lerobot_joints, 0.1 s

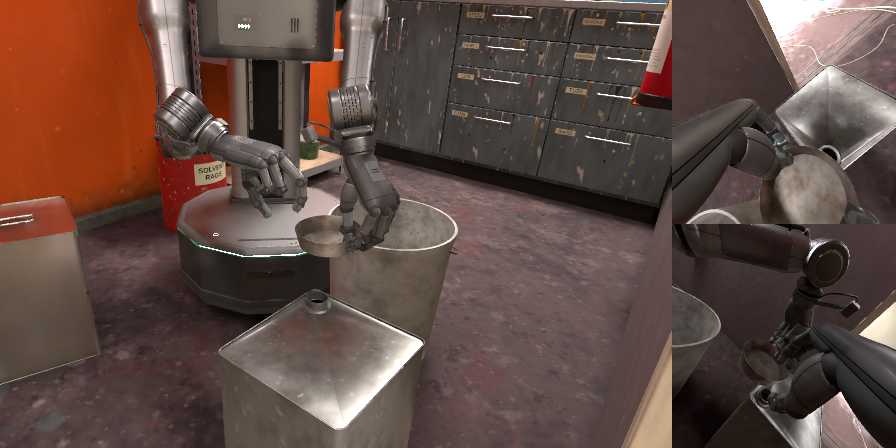R joints 26 -4 92 46 -79 -50, 654 2 547, 16 35 -92, 39 84 39, 50, tips 18 22 148, 28 90 149, 8 89 149, -12 48 79, -25 46 71. L joints 37 -6 80 -16 -94 44, 724 126 501, -14 -20 -97, -82 -53 22, 0, tips 18 -48 147, 25 -63 149, 4 -62 148, -15 -56 145, -33 -60 130. Torso joints 440. Camera 1492 -59 898, -89 18 -42, 17 98 5
{"right_j1.pos": 26.3, "right_j2.pos": -3.8, "right_j3.pos": 92.0, "right_j4.pos": 45.6, "right_j5.pos": -78.8, "right_j6.pos": -49.8, "right_grip.pos": 44, "right_thumb_x.pos": 17.9, "right_thumb_y.pos": 21.8, "right_thumb_z.pos": 148.0, "right_index_x.pos": 28.4, "right_index_y.pos": 89.5, "right_index_z.pos": 149.1, "right_middle_x.pos": 7.5, "right_middle_y.pos": 89.5, "right_middle_z.pos": 149.1, "right_ring_x.pos": -11.8, "right_ring_y.pos": 47.7, "right_ring_z.pos": 78.9, "right_little_x.pos": -25.4, "right_little_y.pos": 46.2, "right_little_z.pos": 71.0, "left_j1.pos": 37.0, "left_j2.pos": -5.7, "left_j3.pos": 79.6, "left_j4.pos": -15.6, "left_j5.pos": -94.0, "left_j6.pos": 44.4, "left_grip.pos": 0, "left_thumb_x.pos": 17.5, "left_thumb_y.pos": -48.1, "left_thumb_z.pos": 147.1, "left_index_x.pos": 25.1, "left_index_y.pos": -62.7, "left_index_z.pos": 149.4, "left_middle_x.pos": 4.4, "left_middle_y.pos": -61.6, "left_middle_z.pos": 148.4, "left_ring_x.pos": -15.1, "left_ring_y.pos": -55.7, "left_ring_z.pos": 144.6, "left_little_x.pos": -33.3, "left_little_y.pos": -59.9, "left_little_z.pos": 130.0, "t1.pos": 439.7}

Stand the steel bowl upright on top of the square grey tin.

{"right_j1.pos": 26.3, "right_j2.pos": -3.7, "right_j3.pos": 92.0, "right_j4.pos": 45.7, "right_j5.pos": -78.8, "right_j6.pos": -49.8, "right_grip.pos": 44, "right_thumb_x.pos": 17.8, "right_thumb_y.pos": 22.2, "right_thumb_z.pos": 148.3, "right_index_x.pos": 27.9, "right_index_y.pos": 89.2, "right_index_z.pos": 148.7, "right_middle_x.pos": 7.5, "right_middle_y.pos": 89.2, "right_middle_z.pos": 149.1, "right_ring_x.pos": -11.9, "right_ring_y.pos": 47.9, "right_ring_z.pos": 78.4, "right_little_x.pos": -24.5, "right_little_y.pos": 46.1, "right_little_z.pos": 70.6, "left_j1.pos": 41.2, "left_j2.pos": -5.6, "left_j3.pos": 71.3, "left_j4.pos": -15.0, "left_j5.pos": -92.9, "left_j6.pos": 47.3, "left_grip.pos": 0, "left_thumb_x.pos": 25.3, "left_thumb_y.pos": -85.2, "left_thumb_z.pos": 128.0, "left_index_x.pos": 22.7, "left_index_y.pos": -37.5, "left_index_z.pos": 137.1, "left_middle_x.pos": 5.2, "left_middle_y.pos": -49.8, "left_middle_z.pos": 142.1, "left_ring_x.pos": -14.9, "left_ring_y.pos": -54.7, "left_ring_z.pos": 144.1, "left_little_x.pos": -33.2, "left_little_y.pos": -60.4, "left_little_z.pos": 130.0, "t1.pos": 439.7}
